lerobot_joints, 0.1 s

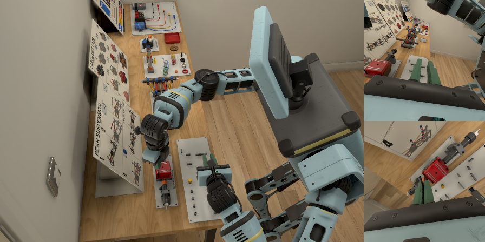R joints 130 -6 -89 47 -83 96 -95, 604 41 154, 0 0 -100, -52 -85 0, 2. L joints 79 51 -45 126 -68 47 -36, 419 57 188, 1 -96 -28, -100 -1 -1, 16. Torso joints 348. Base. Camera 603 755 1147, -8 -68 -73, -99 12 0
{"right_j1.pos": 130.2, "right_j2.pos": -6.1, "right_j3.pos": -88.9, "right_j4.pos": 46.9, "right_j5.pos": -83.5, "right_j6.pos": 96.0, "right_j7.pos": -95.0, "right_grip.pos": 2, "left_j1.pos": 79.3, "left_j2.pos": 51.0, "left_j3.pos": -45.1, "left_j4.pos": 126.2, "left_j5.pos": -68.2, "left_j6.pos": 46.6, "left_j7.pos": -36.0, "left_grip.pos": 15, "t1.pos": 347.7, "forward.pos": 0.0, "left.pos": 0.0, "turn_left.pos": 0.0}

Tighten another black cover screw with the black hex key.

{"right_j1.pos": 129.9, "right_j2.pos": -6.0, "right_j3.pos": -88.1, "right_j4.pos": 46.8, "right_j5.pos": -84.2, "right_j6.pos": 96.5, "right_j7.pos": -123.0, "right_grip.pos": 0, "left_j1.pos": 79.3, "left_j2.pos": 51.0, "left_j3.pos": -45.1, "left_j4.pos": 126.2, "left_j5.pos": -68.2, "left_j6.pos": 46.6, "left_j7.pos": -36.0, "left_grip.pos": 15, "t1.pos": 347.8, "forward.pos": 0.0, "left.pos": 0.1, "turn_left.pos": 0.0}
